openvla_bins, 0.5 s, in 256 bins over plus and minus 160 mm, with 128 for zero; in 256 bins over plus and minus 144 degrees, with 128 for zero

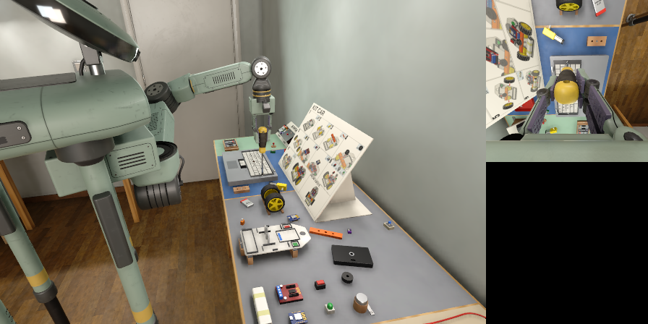R 72 -96 1017, 5 90 44, -99 10 -10, 31. Base. Camera 555, -5 -90 -44

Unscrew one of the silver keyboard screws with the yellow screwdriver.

128 126 131 126 79 104 46 128 128 128
